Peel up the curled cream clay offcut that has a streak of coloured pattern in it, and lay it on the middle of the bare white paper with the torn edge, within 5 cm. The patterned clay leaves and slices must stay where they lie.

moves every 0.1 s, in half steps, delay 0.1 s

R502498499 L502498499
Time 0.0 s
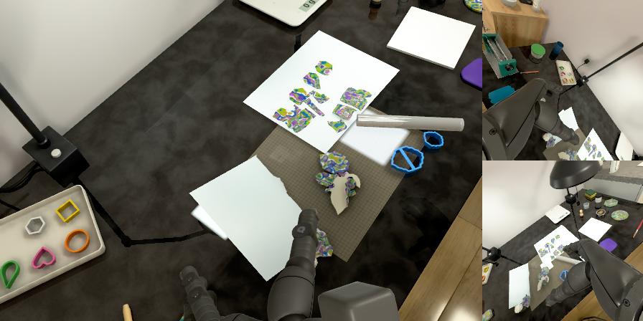C558 R583611351424563482497525597096t515488623i521606624m504606625r487607622l472604602e687612352 L496589280489546588587462531096t515512623i521394624m504394625r487393622l472396602e491603192

R503500501 L503500501
R503502501e506496494 Le500500500
Re509490488 Le502500499
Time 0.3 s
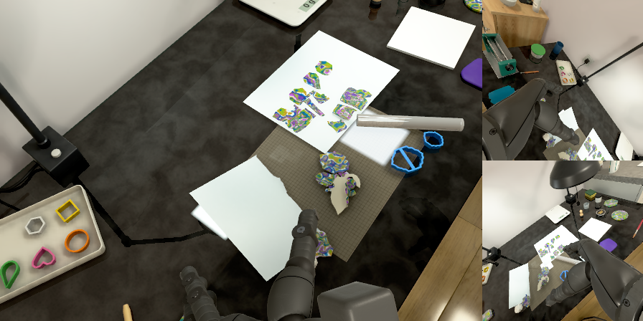C558 R583611351424563482497525597096t515488623i521606624m504606625r487607622l472604602e687612352 L496589280489546588587462531096t515512623i521394624m504394625r487393622l472396602e491603192

R502498499e514482483 Le503500496
Re514482483 Le504500498
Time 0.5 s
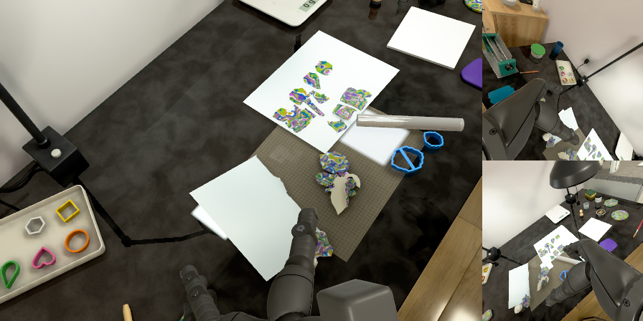C558 R583611351424563482497525597096t515488623i521606624m504606625r487607622l472604602e688611351 L496589280489546588587462531096t515512623i521394624m504394625r487393622l472396602e491603192

R502500499e513482486 L502500499e504502498
R503498501e510486490 L502498499e504500498
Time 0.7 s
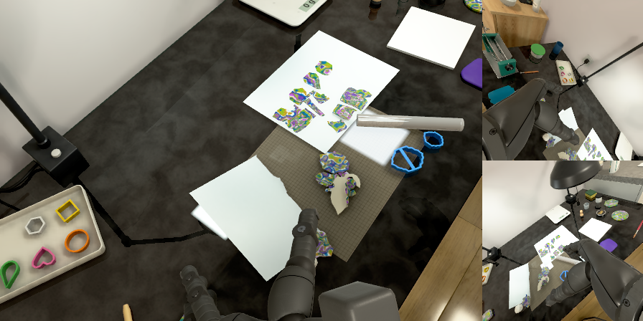C558 R583611351424563482497525597096t515488623i521606624m504606625r487607622l472604602e690609350 L496589280489545588587462531096t515512623i521394624m504394625r487393622l472396602e491603192

Re505492493
hold
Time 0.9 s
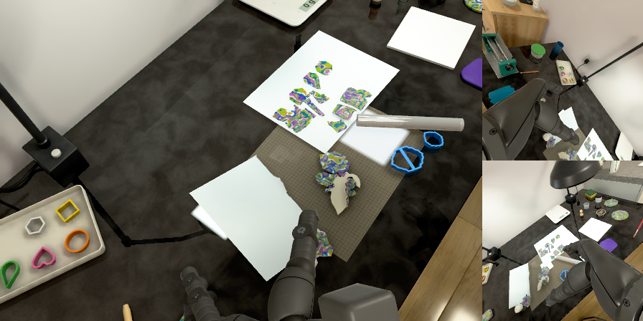C558 R583611351424563482497525597096t515488623i521606624m504606625r487607622l472604602e691607348 L496589279489546588587462531096t515512623i521394624m504394625r487393622l472396602e492603192

hold
R502498499
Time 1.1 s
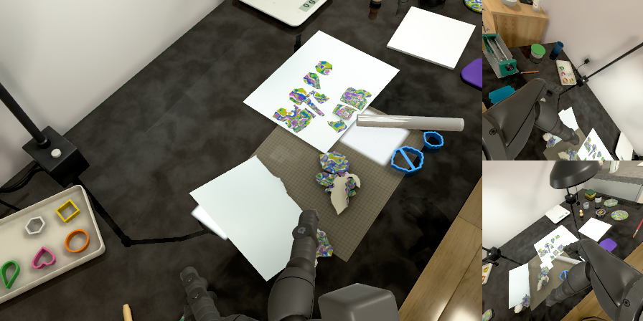C558 R583611351424563482498525597096t515488623i521606624m504606625r487607622l472604602e691607348 L496589279489546588587462531096t515512623i521394624m504394625r487393622l472396602e492603192

hold
hold
R502490499 L502490499
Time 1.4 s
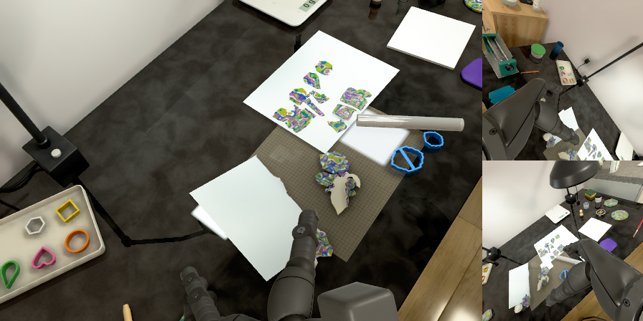C558 R583611351424563482498525597096t515488623i521606624m504606625r487607622l472604602e691607348 L496589280489546588587462531096t515512623i521394624m504394625r487393622l472396602e492603192

R504474498e498486496 L504476498e500486504
R504458498501500502500e499472489 L504458498501500502500e501472506
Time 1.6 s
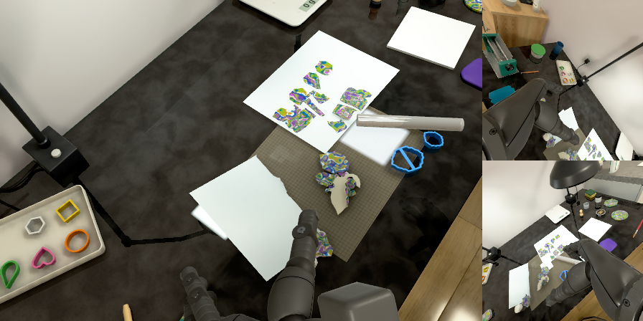C558 R583610351424563482497525597096t515488623i521606624m504606625r487607622l472604602e691606348 L496588279489546588587462531096t515512623i521394624m504394625r487393622l472396602e492601192

R504450498e501462486 L504450498e502462504
R502460499e501464488 L504458498e502464504
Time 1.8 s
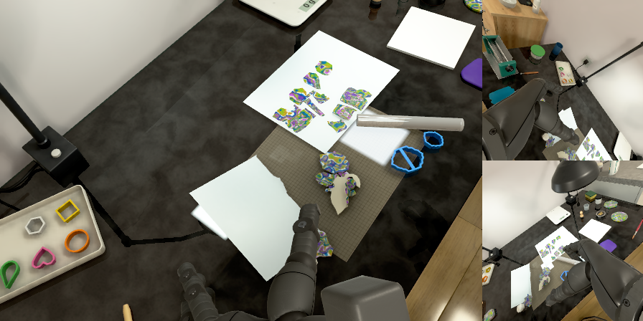C558 R583605350424562482497525597096t515488623i521606624m504606625r487607622l472604602e691602346 L496583279488545589588463531096t515512623i521394624m504394625r487393622l472396602e492597192

R501474502e498476492 L501472502e499478507
R500492504499500498500e497492495 L500488504499500498500e498496513
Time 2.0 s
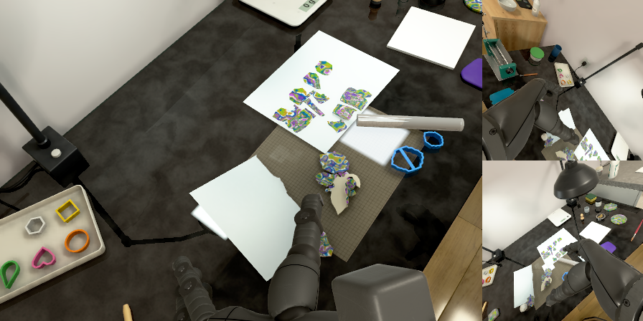C558 R583601350424562482497524597096t515488623i521606624m504606625r487607622l472604602e691600346 L496580279488545588588463531096t515512623i521394624m504394625r487393622l472396602e492595192

hold
hold
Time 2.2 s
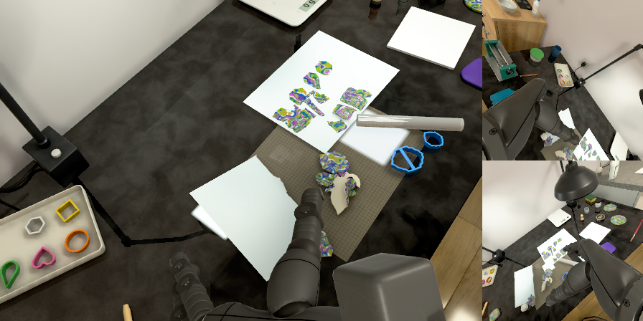C558 R583601351424563482497525597096t515488623i521606624m504606625r487607622l472604602e691599345 L496578279489546588587462531096t515512623i521394624m504394625r487393622l472396602e492595194

hold
hold
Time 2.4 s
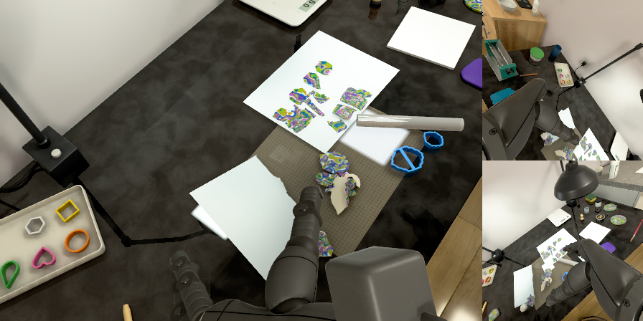C558 R583601351424563482497525597096t515488623i521606624m504606625r487607622l472604602e690599345 L496579280489546588587462531096t515512623i521394624m504394625r487393622l472396602e492595194

hold
Li499500500m500508500r500503501
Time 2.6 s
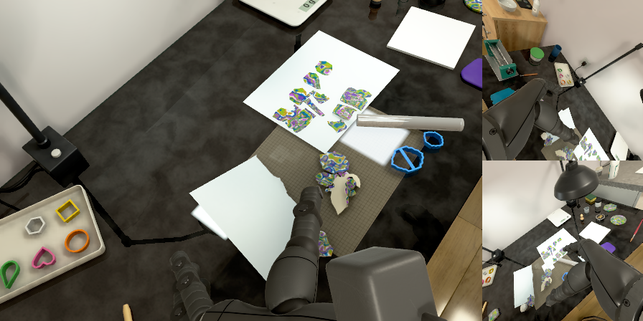C558 R583601351424563482497525597096t515488623i521606624m504606625r487607622l472604602e690599345 L496578279489546588587462531096t515512623i521394624m504394625r487393622l472396602e492595194

Li497500500m500530494r500525500l501510505
Li495500500m501553474r501555484l504540505
